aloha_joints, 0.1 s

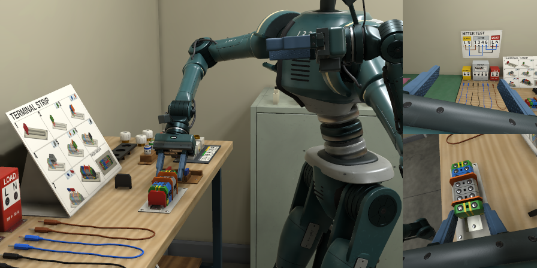R joints 73 61 -108 116 -115 21 2, 423 -137 50, 34 61 -72, 87 -49 0, 49. L joints -1 51 64 116 -78 76 -34, 371 465 457, 91 -41 -7, -41 -87 -26, 110. Torso joints 464. Base. Camera 841 1571 602, -28 -93 -24, -96 29 -2
[-0.025, 0.892, 1.121, 2.028, -1.362, 1.322, -0.600, 1.00, 1.268, 1.064, -1.880, 2.020, -2.012, 0.364, 0.042, 0.44, 0.464, 0.000, 0.000, 0.000]

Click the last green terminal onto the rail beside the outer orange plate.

[-0.025, 0.892, 1.121, 2.027, -1.362, 1.322, -0.600, 1.00, 1.280, 1.058, -1.890, 2.014, -1.983, 0.369, 0.016, 0.35, 0.464, 0.000, 0.000, 0.000]
